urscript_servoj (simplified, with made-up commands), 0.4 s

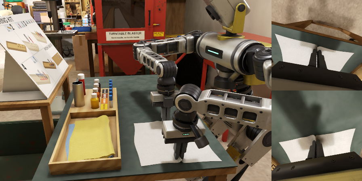R joints 85 5 -92 100 -97 83 14, 344 80 15, 2 10 -99, -99 15 0, 2. L joints 67 70 -71 115 -90 85 -56, 380 277 15, -2 -17 -98, 99 -15 1, 5. Torso joints 306. Base. Camera 649 778 453, -24 -90 -37, -96 26 -1
right: servoj([1.4804, 0.0885, -1.6083, 1.7462, -1.6928, 1.4443, 0.2402])
right: rq_move(250)
left: servoj([1.1705, 1.2248, -1.2409, 2.0016, -1.5675, 1.4786, -0.9767])
left: rq_move(244)
set_torso([0.306])
set_base([0.000, 0.000, 0.0000])

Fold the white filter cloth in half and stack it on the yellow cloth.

right: servoj([1.4794, 0.0831, -1.6111, 1.7383, -1.6895, 1.4482, 0.2375])
right: rq_move(255)
left: servoj([1.1678, 1.2210, -1.2431, 1.9934, -1.5636, 1.4794, -0.9810])
left: rq_move(255)
set_base([0.000, 0.000, -0.0002])
